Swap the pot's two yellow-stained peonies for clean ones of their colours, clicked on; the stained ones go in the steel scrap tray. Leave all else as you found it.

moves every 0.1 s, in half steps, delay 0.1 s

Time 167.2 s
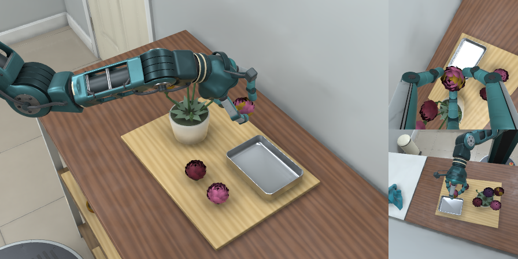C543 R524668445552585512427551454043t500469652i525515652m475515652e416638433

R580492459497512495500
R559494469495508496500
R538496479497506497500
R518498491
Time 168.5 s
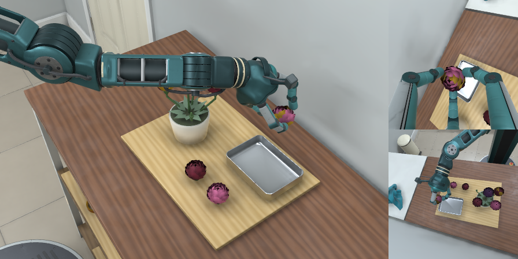C543 R540667438555583506426552458043t500469652i525515652m475515652e430618431

Ri477485488m523485488
Ri477485488m523485488
R500506500i477485488m523485488e499508502
R500518500i477485488m523485488e499520502
R500530500i477485488m523485488e499532502
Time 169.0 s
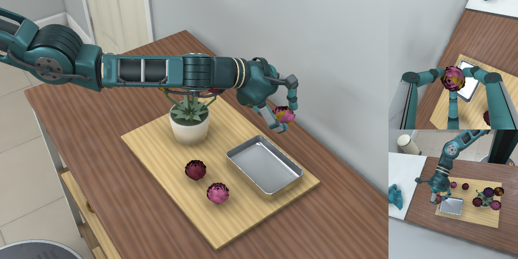C543 R540669437555583506426552458043t500469652i525515652m475515652e430620431

R502540501i477485488m523485488e500538500
R502548501i477485488m523485488e502542501
R500556500i477485488m523485488e503540500
R500552500i477485488m523485488e502540501
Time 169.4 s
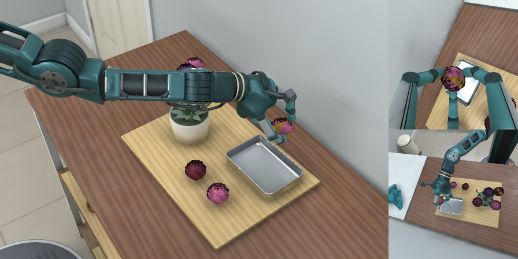C543 R540679438555583506426552458043t500469652i525515652m475515652e430629431

R500546500i477485488m522485488e500542500
R500544500i477485488m522485488e500544500
R500544500i478485488m522485488e499546502
R500544500i478485488m522485488e500546500
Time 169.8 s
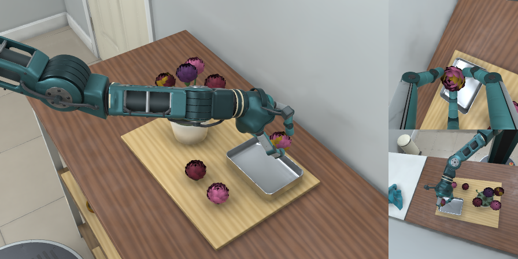C543 R540689438555583506426552458043t500469652i525515652m475515652e430638431

R500544500i478484488m522485488e499546502
R500544500i478485488m522484488e499546502
R500544500i478484488m522484488e499546502
R500544500i478484488m522484488e499546502
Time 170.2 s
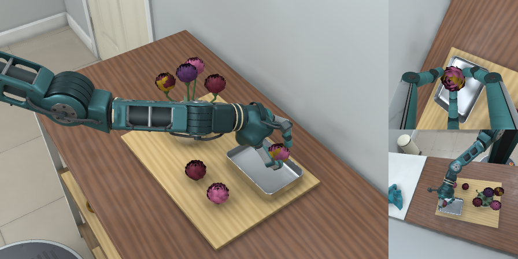C543 R540699438555583506426552458043t500469652i525515652m475515652e430648431

R500546500i478484488m522484488e500546500
R500544500i478484488m522484488e499546502
R500536500i478484488m522484488e497550500
R500524500i478484488m522484488e496542502
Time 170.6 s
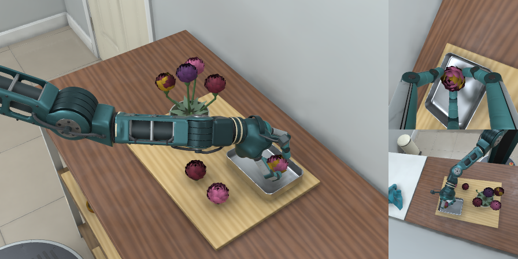C543 R540708438555583506426552458043t500469652i525515652m475515652e430659431

R500510500i478484488m522484488e497518500
Ri478484488m522484488e499500502
Ri478484488m522484488
Ri478484488m522484488
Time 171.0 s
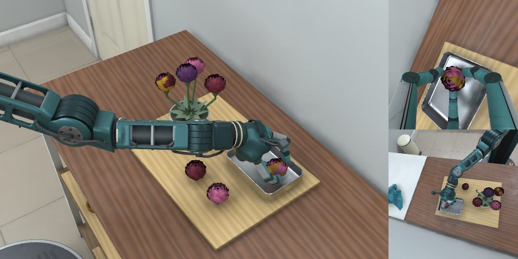C543 R540709438555583506426552458043t500469652i525515652m475515652e430661431

Ri478484488m522484488
Rt500518494i481486491m519486491
Rt500507498i492494497m508494497
Rt500499500i500500501m499500500
Ri501501500
Rt500499500i501501500m499501500
Rt500498500i501501500m499501500
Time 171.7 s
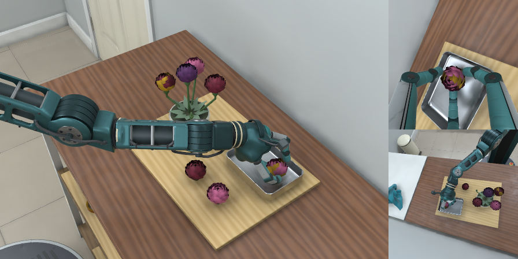C543 R540709438555583506426552458047t500467653i527516653m473516652e430661431

Rt500496500i504502500m496502500
Rt500495500i504503500m495503500
Rt500498500m496502500
hold
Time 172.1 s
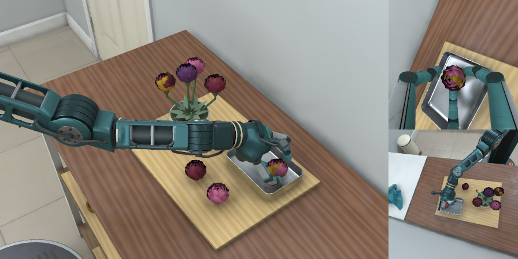C543 R540709438555583506426552458055t500463653i531518653m469518652e430661431

hold
hold
hold
R493484499
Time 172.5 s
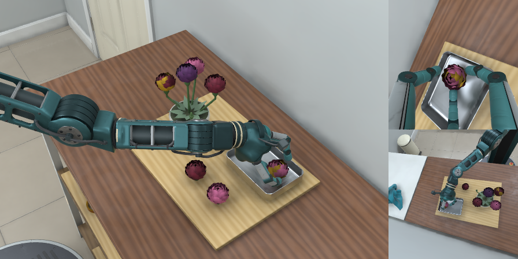C543 R540709438555583506426552458057t500463653i532518653m468518652e430661431

R481466498t500498500i502501500m498501500
R460454488500496500500t500496500i503502500m497502500
R442450479503492503500
R427464463503486505500t500498500
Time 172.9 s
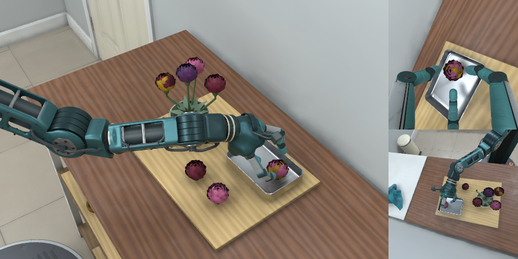C543 R532700435554584508427552456062t500460653i534520653m466520652e423672430

R416480451505480507500
R411490448506478508500
R411490448506478508500
R414492450506480508500
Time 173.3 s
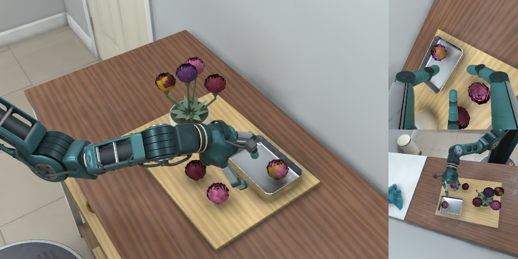C543 R514697425549585519431551448064t500460653i535520653m465520652e414681421

R422494454506482508500
R440500466505486507500
R461506478502490504500
R482510490
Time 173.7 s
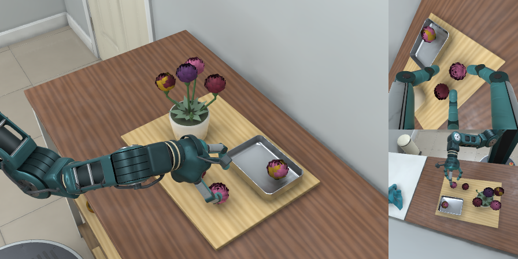C543 R500697417543586526435550443064t500460653i535520653m465520652e409684415

R497510497
R502506501
hold
hold
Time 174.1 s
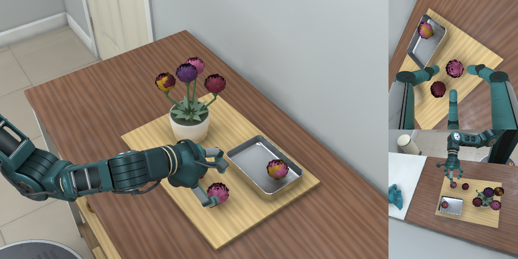C543 R500698417543587526435549442064t500460653i535520653m465520652e408685415

R505518504
R511536506
R515548510502500501500
R518550512
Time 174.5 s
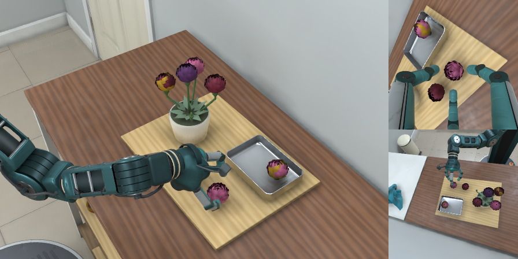C543 R502705418542587527435549442064t500460653i535520653m465520652e408685416

R517542511
R512528507
R505512504
R502502501
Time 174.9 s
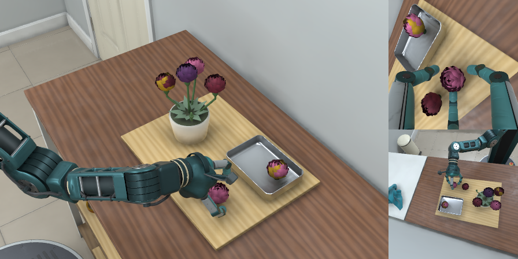C543 R504711420542587527435549443064t500460653i535520653m465520652e408685417

hold
Rt500503500i497498500m502499500
Rt500505500i495497500m504498500
Rt500505500
Rt500506500i495497500m504498500
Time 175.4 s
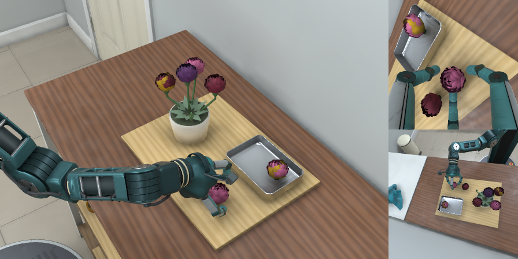C543 R504711420542587527435549443058t500463653i532518653m467519652e408685417

Rt500505500i495497500m504498500
Rt500505500m504498500
Rt500506500i495497500m504498500
Rt500500499i495497500m504498500
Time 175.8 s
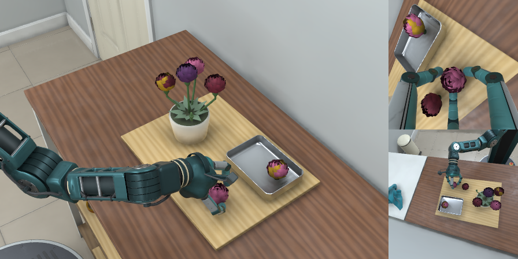C543 R504711420542587527435549443047t500468653i527516653m471516652e408685417

Ri499500500m504498500
Rt500509497i491495496m509495497
Rt500518494i482490491m517490492
Rt500523491i475485486m524486487
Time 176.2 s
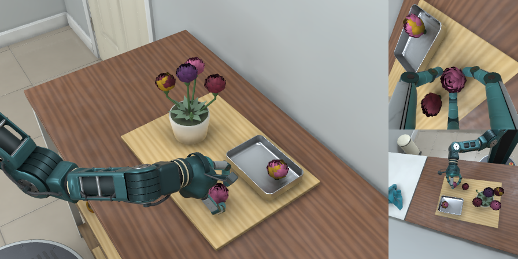C543 R504711420542587527435549443044t500469652i526515653m473515653e408685417

Rt500521492
hold
Ri476486488
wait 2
R500484500
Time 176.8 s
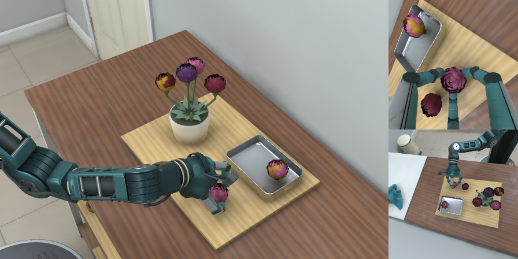C543 R504711420542587527435549443042t500470652i525514652m474515652e408685417

R499466502
R494448516
R488440534
R481436557
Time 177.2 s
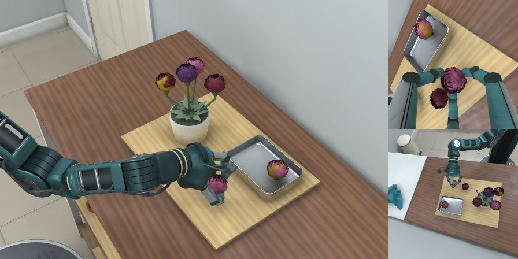C543 R503701423542587527435550443042t500470652i525514652m474515652e409685418

R475438575
R474438582
R474440582
R474440582
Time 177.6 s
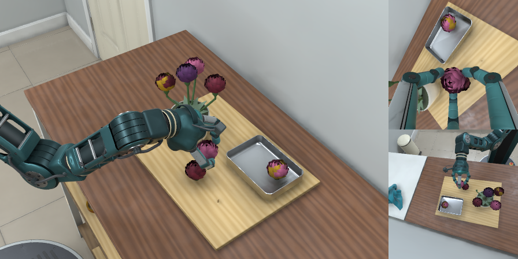C543 R498688440543587526435549443042t500470652i525514652m474515652e410686425

R474440579
R474440579
R475446575
R482468560
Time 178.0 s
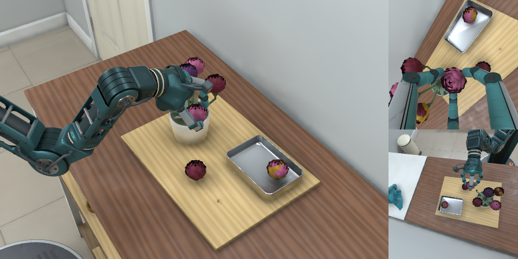C543 R492675457543587526435550443042t500470652i525514652m474515652e413684434

R487496541500498500500
R493510521
R498514506
hold
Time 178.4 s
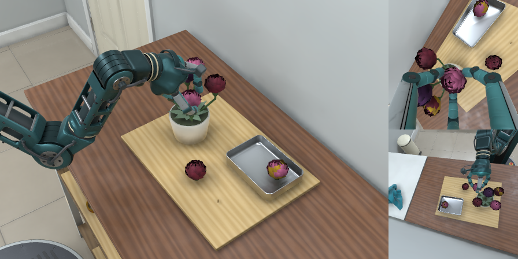C543 R490676463542587527435549442042t500470652i525514652m474515652e412685437

hold
R500500500
Ri476485487
Ri476485487
R500502500i476485487
R500504500i476485487
R500508500i476485487m523486488
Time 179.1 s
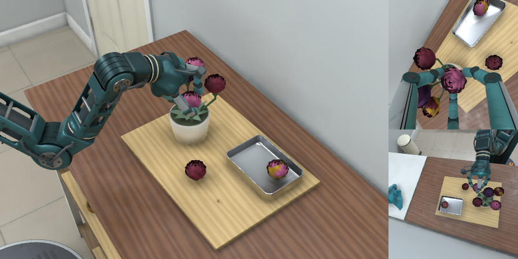C543 R490676463542587527435550442042t500470652i525514652m474515652e412686437

R500510500i477485487
R500512500i477485487
R500512500i477485487
R500512500i477485488
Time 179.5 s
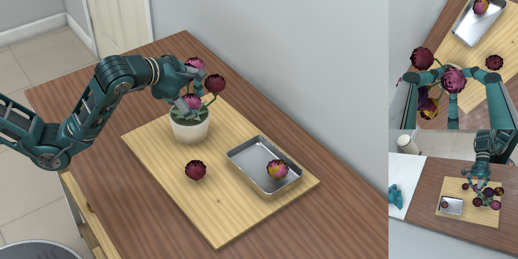C543 R490679463542587527435549442042t500470652i525514652m474515652e410687437

R500510500i477485488
R500510500i477485488m523486488
R500514500i477485488
R500518500i477485488
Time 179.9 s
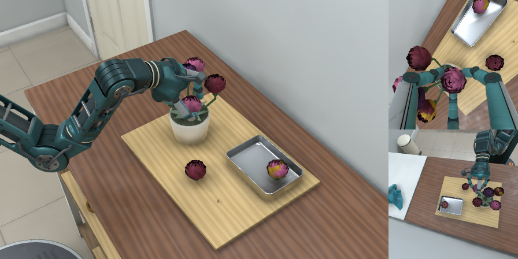C543 R490680463543586527435550442042t500470652i525514652m474515651e409687437

R500522500i477485488m522486489
R500526500i477485488m522486489
R502530501i477484488
R502502501499500502500
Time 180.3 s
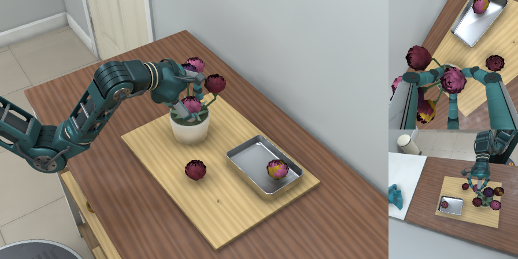C543 R490680462544586527436551442042t500470652i525514651m475515651e408688437

hold
hold
hold
hold
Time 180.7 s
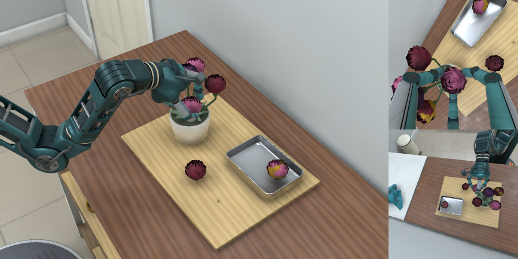C543 R490680462543586527436550442042t500470652i525514652m474515651e409688437

hold
R500500503500500503500
R500496503
hold
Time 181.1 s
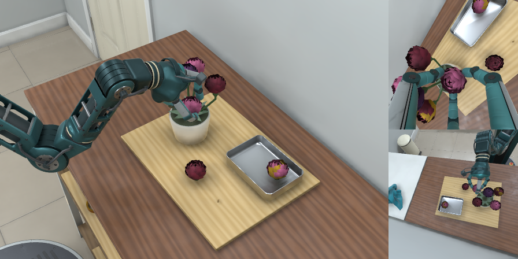C543 R490680462542587527435549442042t500470652i525514652m474515651e410687437

R499496502
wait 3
Rt500511496i487493495m512493495
Rt500500499i499500500m501500500
Rt500499500i501500500m499500500
Rt500498500i501501500m499501500
Rt500498500i501500500m499501500
Rt500497500i501501500m498501500
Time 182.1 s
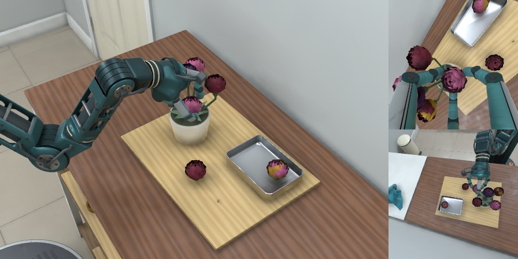C543 R490680463542587527435549442048t500468652i528516653m472516652e410687437

Rt500494500i505503499m495503500
R500500500i506504499
Ri505503500
Ri502501500
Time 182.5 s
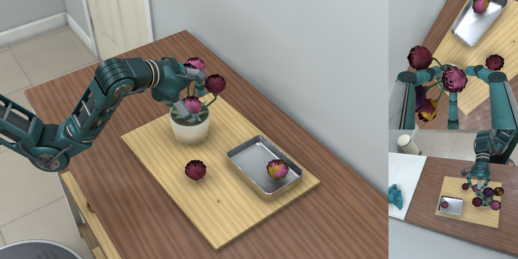C543 R490679463542587527435550442059t500462652i533519652m468519652e410687437

R495490496t500502500i497498500m503499500
R488474493t500507498i491495498m508495498
R472454490t500506499i492496499m507496499
R450440488496498502500t500501500i498499500m501499500
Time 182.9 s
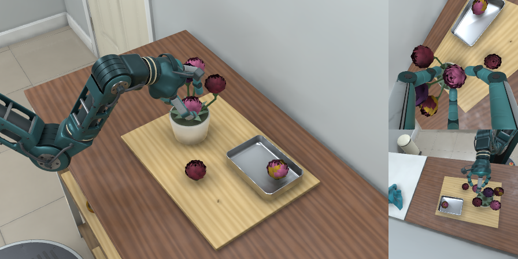C543 R487674461543586527435550442047t500467651i527516651m473516651e411686436

R433444502492496504500t500494501i506503501m494504501
R424458533491494505500t500492501i508505501m492505501
R433474566489494507500m493504501
R455486590488494505500
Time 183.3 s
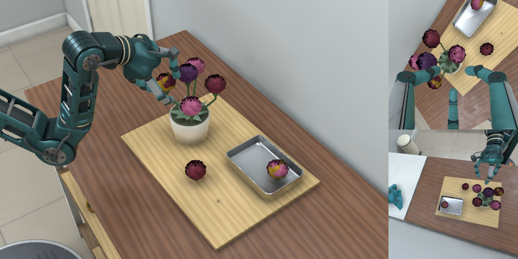C543 R472665467540589522436544437061t500461652i533519652m467519652e415683441

R475494593491494505500
R489502576495496503500
R498506550496498502500
R501508524
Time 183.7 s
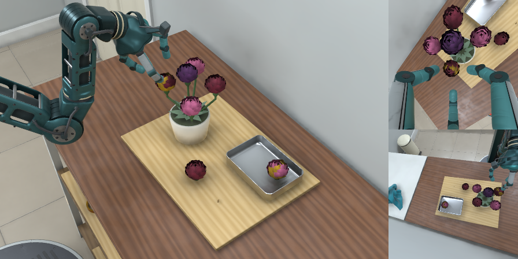C543 R469665483537591518437539433064t500460652i534520652m465520652e414681454

R504506508
hold
hold
hold
R503518503
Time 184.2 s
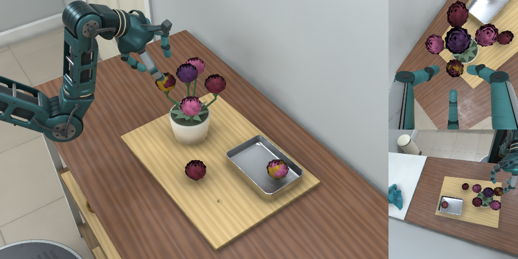C543 R470665484537591518437539433064t500460652i534520652m465520652e414681455

R509538505
R515552507
R519556508
R515546507
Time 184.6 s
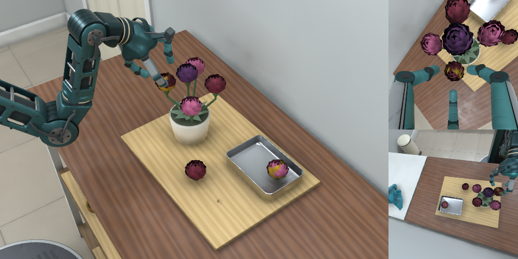C543 R472674486536591518437539433064t500460652i535520652m465520652e408686454

R509530505
R506514502
hold
R500500500
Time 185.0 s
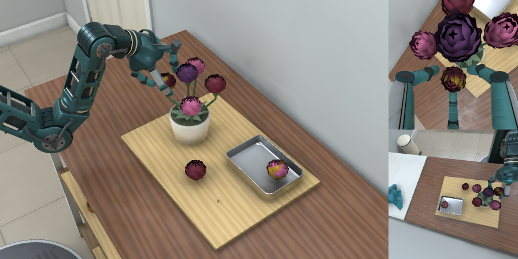C543 R474680487537591518437539433064t500460652i535520652m465520652e406688453

Rt500502500i498499500m502499500
Rt500504500i496498500m504498500
Rt500504500
Rt500504500i496498500m504498500
Rt500504500i497498500m504498500
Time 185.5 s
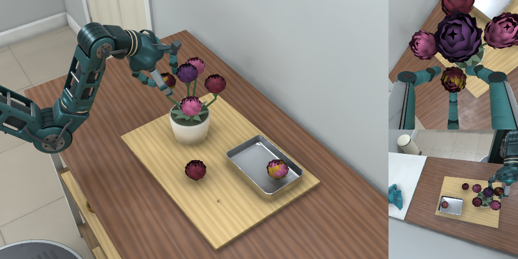C543 R474680486537591518437539433055t500464652i531518652m469518652e406688453

Rt500504500i497498500m504498500
Rt500504500i497498500m504498500
Rt500504500i497498500m504498500
Rt500504500i497498500m504498500
Rt500499500i500500501m500500501
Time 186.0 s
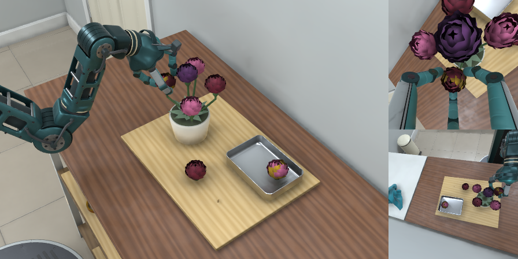C543 R474680486537591518437539433044t500469652i527515652m474515653e406688453

Rt500506498i492495497m509495497
Rt500514495i482490493m518490492
Rt500520492i476486488m525486487
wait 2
R500484500
R500468497
R494452485
